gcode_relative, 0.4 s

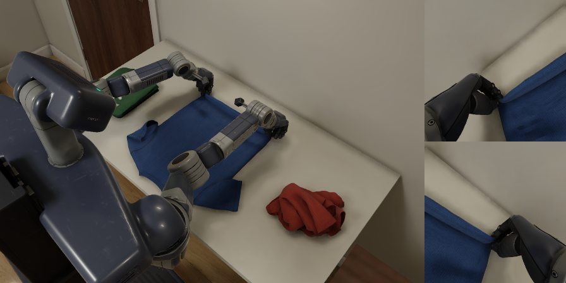R 718 -21 828, 2 0 -100, 100 6 2, 0, tips 15 41 124, 21 54 126, 4 53 126, -12 47 122, -28 49 109. L 698 305 827, 1 0 -100, -100 -6 -1, 0, tips 14 -43 124, 26 -52 125, 4 -55 126, -12 -47 122, -27 -49 109. Base. Camera -88 -536 1897, 45 46 -77, 71 -70 0

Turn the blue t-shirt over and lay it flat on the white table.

T1 G91 G1 X1.2 Y0.5 Z-2.5 A0.0 B0.5 C0.0 S0.0
T2 G91 G1 X1.6 Y-0.4 Z-2.4 A0.1 B0.6 C0.0 S0.0
